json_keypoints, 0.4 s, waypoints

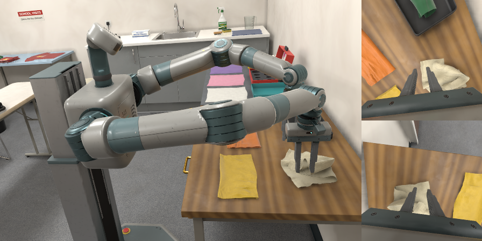R 750 -95 888, 3 3 -100, -100 2 -3, 34. L 739 109 892, 0 -2 -100, 92 -39 0, 31. Base. Camera 500 -989 1497, -16 89 -42, 99 13 -9
{"right": {"points": [746.6, -99.3, 1008.2, 777.2, -95.9, 889.1, 723.0, -95.0, 887.5]}, "left": {"points": [739.6, 112.0, 1012.4, 762.3, 99.3, 892.5, 715.6, 119.3, 892.3]}, "base": [0.0, 0.0, 0.000]}

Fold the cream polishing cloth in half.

{"right": {"points": [743.1, -104.2, 990.5, 768.0, -98.2, 870.5, 718.1, -110.1, 870.5]}, "left": {"points": [755.9, 100.9, 991.0, 779.1, 90.3, 871.0, 733.1, 111.8, 871.0]}, "base": [0.0, 0.1, 0.000]}
